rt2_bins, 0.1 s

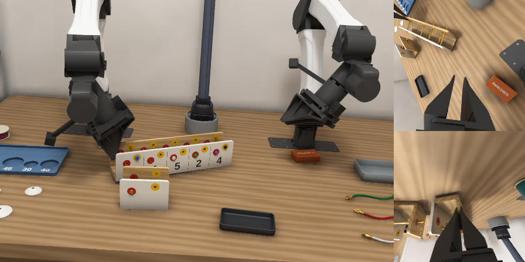R 292 -210 48, -23 48 -85, -90 -43 0, 6. L 195 209 130, 6 -57 -82, -56 66 -50, 20. Camera 1157 -17 509, -91 0 -41, -2 100 6

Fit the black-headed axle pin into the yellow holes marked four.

0 128 124 128 128 128 125 255 128 128 128 128 128 128 188
